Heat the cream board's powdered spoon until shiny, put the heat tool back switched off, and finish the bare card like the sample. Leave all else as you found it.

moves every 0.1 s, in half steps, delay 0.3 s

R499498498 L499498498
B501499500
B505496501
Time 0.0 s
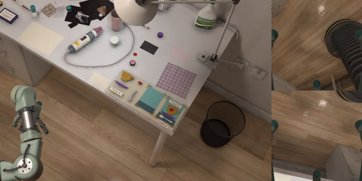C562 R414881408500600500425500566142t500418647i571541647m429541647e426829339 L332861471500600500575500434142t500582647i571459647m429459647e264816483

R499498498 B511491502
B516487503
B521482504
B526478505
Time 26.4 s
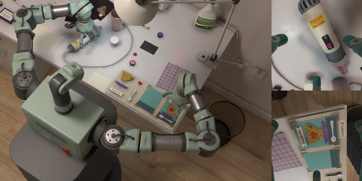C562 R579893438500600500405500470142t500418647i571541647m429541647e594833369 L462898537500600500430500571111t500560646i556468647m443467647e395845518

R480500504500496500500t500509500i492496500m508496500 L503498494496500497500
R451504514500488500500t500512500i490494500m510494500 L512496489492502493500
R417508528500480500500t500511500i491494500m509494500 L521494484486502487500
R393510538500472500500t500508499i491495499m509495499 L526494482482502482500
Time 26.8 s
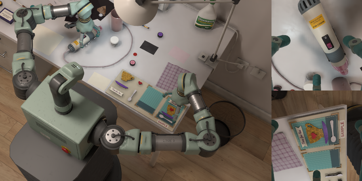C562 R579893438500600500405500470142t500419647i570541647m430541647e594833369 L462898537500600500430500571105t500560646i553470647m447470646e395845518

R378512544500468500500t500506500i491495500m509495500 L524500481484502482500
R372514545500468500500t500505500i491495500m509495500 L517508484489502488500
R371514543500468500500t500506500i490494500m510494500 L509516491494500492500
R371514543500468500500t500507500i490494500m510494500 L504522495
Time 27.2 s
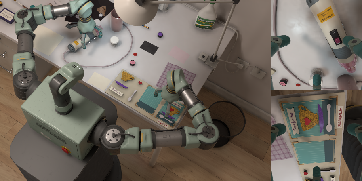C562 R565894443500600500409500458117t500433647i558533647m442533647e594834377 L466898535508599491431511572105t500560646i553470647m447470646e395846518

R371514543500468500500t500508500i490494500m510494500 L501520497
R371514543501468502500t500508500i490494500m510494500e449508626 L498514496
R372514545501468502500t500508500i490494500m510494500e439506625 L495512494t500501501
R372514545501466502500t500508500i490494500m510494500e430510620 L490512489
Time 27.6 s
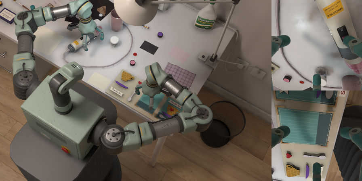C562 R542897451500600500419500441095t500440647i546527647m454527647e590836397 L468900533512598488432517571105t500560646i553470647m447470646e395850517

R377516545501468502500t500508500i489494500m511494500 L485512485
R381518540500468500500t500511500i490495500m510495500 L484512482
R408528531500472500500t500512500i495497500m505497500 L487512484
R444540518500476500500t500512500i496498500m503498500 Lt500502501
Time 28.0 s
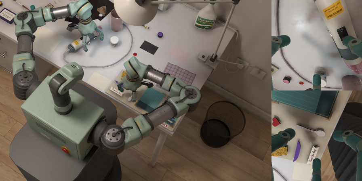C562 R520900459500600500433500426071t500450647i535520647m465520647e580837419 L468901533512599489432516572105t500560646i553470647m447470646e395850517

R479540507501484502500t500505500 L496496493
R496526500t500508498i487493496m513493496 L496474493
Rt500504500i500499500m501499500 L491448505500500504500t500503501
Rt500509498i491495497m509495497 L483426523510500511500
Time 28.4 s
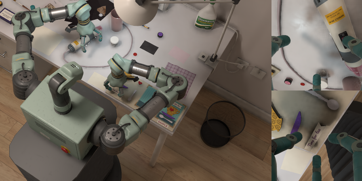C562 R505906464501600499446500416051t500463647i528516647m472516647e568840434 L466901531512599490432515572104t500559646i553470647m447470646e393850517

Rt500502501i506503502m495503502 L477422533517500516500t500499500
L477430534518500518500
Rt500498501 L484450526515500515500
Ri503502500m497502500
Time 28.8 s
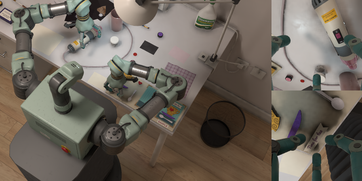C562 R505908465500600500448500415036t500470646i521512645m479512645e568843435 L464892534508599492432511572107t500562647i553470647m447470646e393845517

L497490504
hold
hold
hold
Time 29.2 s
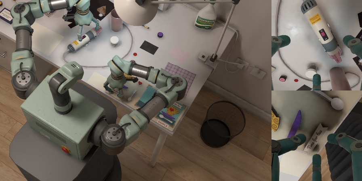C562 R505908465500600500448500415045t500469647i527515647m474515647e568843434 L461885538500600500431501573105t500561647i553470647m447470646e394836518

hold
hold
R503498496 L503496496
hold
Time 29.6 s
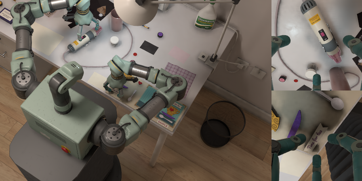C562 R505908465500600500447500415046t500469647i527516646m473516646e568843434 L461885539500600500431500573105t500561647i553470647m447470646e394836518

hold
hold
R501500497
R499508498
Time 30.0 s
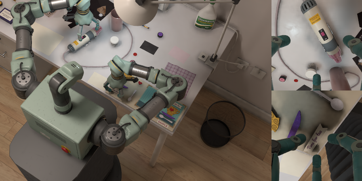C562 R505908465500600500447500415046t500469647i527516646m473516646e568843434 L461885538500600500431500573105t500561647i553470647m447470646e395836518

R499518498
R497522499
R499520498
R499512498
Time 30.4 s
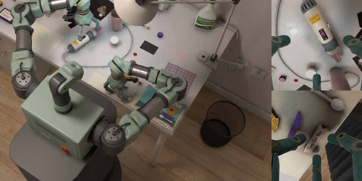C562 R505909465500600500447500415046t500469647i527516646m473516646e568843434 L461885538500600500431500573105t500561647i553470647m447470646e395836518

R501506497
hold
hold
hold
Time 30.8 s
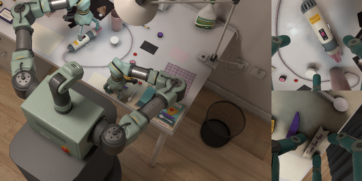C562 R505913465500600500448500415046t500469647i527516646m473516646e568846434 L461885538500600500431500573105t500561647i553470647m447470646e395836518

Rt500505500i496498500m504498500
hold
Rt500505500i496498500m504498500
Rt500505500i496498500m504497500
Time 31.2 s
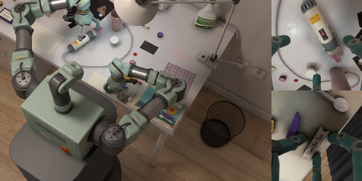C562 R505913465500600500448500415046t500469647i527516646m473516646e568846434 L461885538500600500431500573105t500561647i553470647m447470646e395836518

Rt500505500i496498500m504497500
Rt500505500i496498500
Rt500505500i496497500m504498500
Rt500505500i496497500m504498500
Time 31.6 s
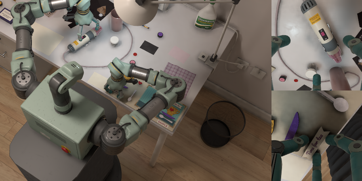C562 R505913465500600500448500415034t500476647i522513646m478513646e568846434 L461885538500600500431500573105t500561647i553470647m447470646e395836518

Rt500500499i496497500m504497500
Rt500499500i501500500m505497500
Rm505496500
Rm505496499
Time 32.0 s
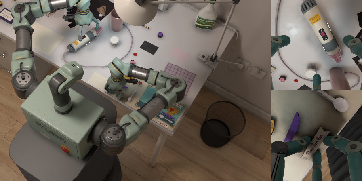C562 R505913465500600500448500415026t500480647i519511647m481512647e568846434 L461885538500600500431500573105t500561647i553470647m447470646e395836518

Rm506495499 L501498497
R501498497m506495499
Rm506495499
Rt500504498i497498498m504496497
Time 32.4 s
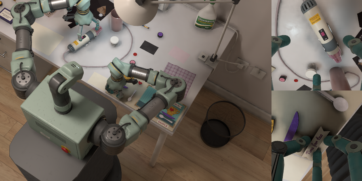C562 R505913465500600500448500415026t500478647i519512647m484510648e568846434 L461885538500600500431500573105t500561647i553470647m447470646e395836518

R501494497t500505498i496497498
R502486499m503496497
R501476497t500504499
R501468497i499499500
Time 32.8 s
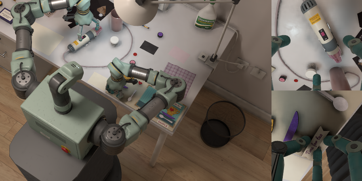C562 R505913465500600500448500415023t500479647i519511646m487509648e568846434 L461885538500600500431500573105t500561647i553470647m447470646e395836518

R499470498
R499480498
hold
Ri499498500m501495499
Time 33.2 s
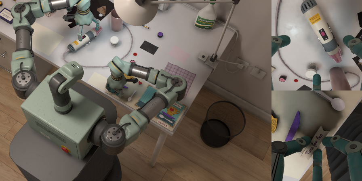C562 R505909465500600500447500415022t500479647i517510646m487509647e568844434 L461885538500600500431500573105t500561647i553470647m447470646e395836518

hold
hold
R526498498
R554496499
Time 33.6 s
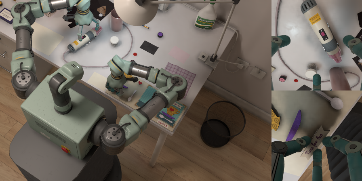C562 R505908465500600500447500415022t500479647i517511646m487509647e568842435 L461885538500600500431500573105t500561647i553470647m447470646e395836518

R583496499500498500500
R599496500
R608496499i500497499m502496498
R611494500
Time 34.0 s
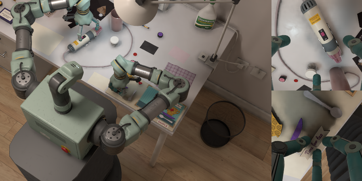C562 R510908465500600500448500415022t500479647i517510646m487508647e570842432 L461885539500600500431500573105t500561647i553470647m447470646e395836518

R609496501502498499500
R609496501
R609496501
R606496500
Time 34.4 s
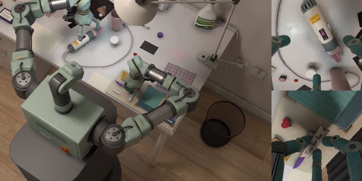C562 R529907465500600500448499414022t500479647i517510646m487508647e580839420 L461885538500600500431500573105t500561647i553470647m447470646e395836518

R592500499500498500500
R570506499
R542514498
R521520498
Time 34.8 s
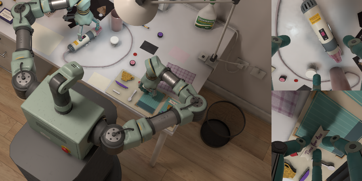C562 R548907466500600500449500414022t500479647i517510646m487508647e586837408 L461885538500600500431500573105t500561647i553470647m447470646e395836518

R506524499
R502524499
R499516498
hold
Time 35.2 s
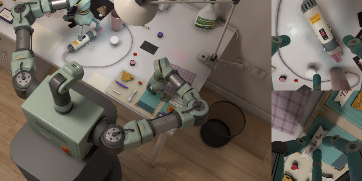C562 R556910465500600500450500413022t500479647i517510646m487508647e588838404 L462885538500600500431500573105t500561647i553470647m447470646e395836518

R497500499
hold
hold
hold
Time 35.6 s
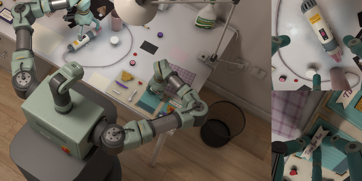C562 R556913465500600500450500413022t500479647i517510646m487508647e588840404 L462885538500600500431500573105t500561647i553470647m447470646e395836518

hold
hold
hold
hold
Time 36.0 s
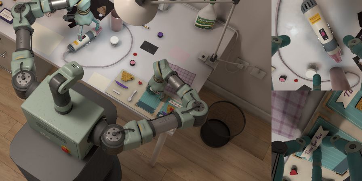C562 R556913466500600500450500413022t500479647i517510646m487508647e588840404 L462885538500600500431500573105t500561647i553470647m447470646e395836518

Rt500502499i500499500m501499500
Rt500501500i499500500m501500500
Rt500498500i501501500m499501500
Rt500497500i503501500m497501500
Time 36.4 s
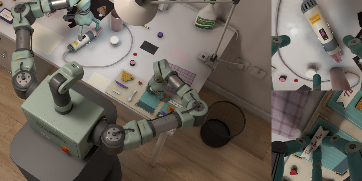C562 R556913466500600500450500413022t500479647i517510646m487508647e588840404 L462885538500600500431500573105t500561647i553470647m447470646e395836518

Rt500496500i504502500m496501500
Rt500493499i508504500m489505499
Rt500495499i505503500
Rm492504500
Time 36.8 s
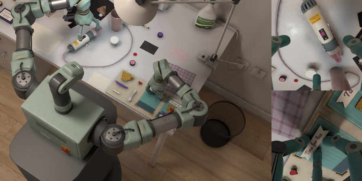C562 R556913466500600500450500413026t500476647i519511646m486510647e588840404 L462885538500600500431500573105t500561647i553470647m447470646e395836518

hold
Rt500501500
R499492498
R498482496496500502500
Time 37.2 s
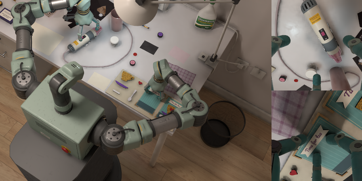C562 R556913466500600500450500413040t500471646i524514646m476514646e588840404 L462885538500600500431500573105t500561647i553470647m447470646e395836518

R495476491491500505500
R492478484481500510500
R489482479475500513500
R489486479476500515500
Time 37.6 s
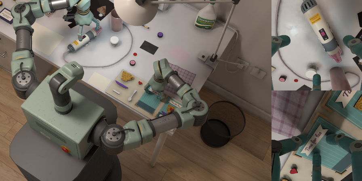C562 R556912465499600499450499413040t500472646i524514646m475515647e588839404 L462885538500600500431500573105t500561647i553470647m447470646e395836518

R492490484483500511500
R495494491489500506500
hold
hold
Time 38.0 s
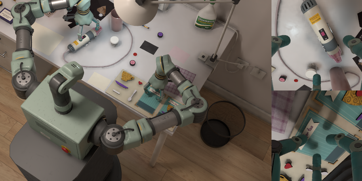C562 R554909462492599486451483415040t500472646i524514646m475515647e587837407 L461885538500600500431500573105t500561647i553470647m447470646e395836518

hold
R499504498
R499512498
R498518496
